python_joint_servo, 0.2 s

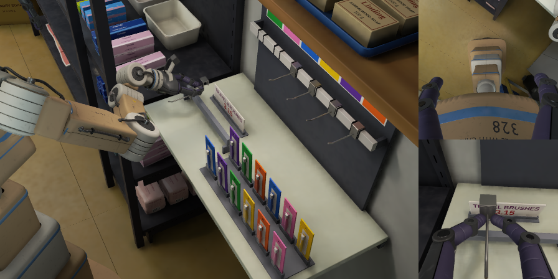R joints 41 30 -67 83 46 -74 138, 578 -375 122, 70 -50 -51, -58 -82 0, 5, tips 0 -11 147, 0 11 148. L joints 161 -15 -120 82 -35 73 -63, 283 -26 437, 0 0 -100, 0 -100 0, 126, tips 0 75 146, 0 -74 147. Torso joints 606. Base. Camera -442 -917 1124, 61 30 -73, 45 -89 1
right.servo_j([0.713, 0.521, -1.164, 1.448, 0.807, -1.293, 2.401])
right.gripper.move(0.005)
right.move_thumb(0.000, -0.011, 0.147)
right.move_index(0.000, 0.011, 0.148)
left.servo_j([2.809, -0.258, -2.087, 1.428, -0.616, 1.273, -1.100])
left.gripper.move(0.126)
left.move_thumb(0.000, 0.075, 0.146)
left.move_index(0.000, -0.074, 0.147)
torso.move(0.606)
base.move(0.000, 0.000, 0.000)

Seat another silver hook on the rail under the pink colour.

right.servo_j([0.698, 0.617, -1.010, 1.575, 0.703, -1.343, 2.362])
right.gripper.move(0.000)
right.move_thumb(0.000, 0.011, 0.135)
right.move_index(0.000, -0.021, 0.128)
left.servo_j([2.811, -0.258, -2.088, 1.427, -0.616, 1.276, -1.102])
torso.move(0.605)
